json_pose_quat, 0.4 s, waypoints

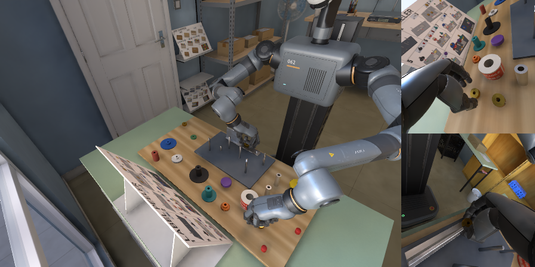R 451 -57 47, 0 1 -100, -55 84 1, 18, tips 17 31 123, 25 65 124, 6 64 123, -14 42 56. L 709 180 56, 0 0 -100, -61 79 0, 38, tips 17 -20 124, 26 -74 125, 6 -75 125, -13 -40 67. Base. Camera 1032 288 662, -52 -57 -64, -70 71 -6
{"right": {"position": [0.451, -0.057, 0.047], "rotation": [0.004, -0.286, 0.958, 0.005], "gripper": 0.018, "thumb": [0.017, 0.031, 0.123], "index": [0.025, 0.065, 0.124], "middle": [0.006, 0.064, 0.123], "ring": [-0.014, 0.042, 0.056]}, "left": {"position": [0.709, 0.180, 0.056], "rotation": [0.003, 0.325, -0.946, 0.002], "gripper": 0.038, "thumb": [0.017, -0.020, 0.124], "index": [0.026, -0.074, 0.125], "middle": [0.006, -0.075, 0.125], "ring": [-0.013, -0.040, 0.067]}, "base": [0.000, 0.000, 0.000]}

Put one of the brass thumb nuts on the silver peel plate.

{"right": {"position": [0.451, -0.056, 0.046], "rotation": [-0.002, -0.295, 0.956, -0.001], "gripper": 0.022, "thumb": [0.017, 0.027, 0.123], "index": [0.025, 0.068, 0.124], "middle": [0.006, 0.067, 0.123], "ring": [-0.013, 0.042, 0.057]}, "left": {"position": [0.710, 0.179, 0.056], "thumb": [0.017, -0.020, 0.123], "index": [0.026, -0.075, 0.125], "middle": [0.006, -0.074, 0.125], "ring": [-0.013, -0.040, 0.066]}}
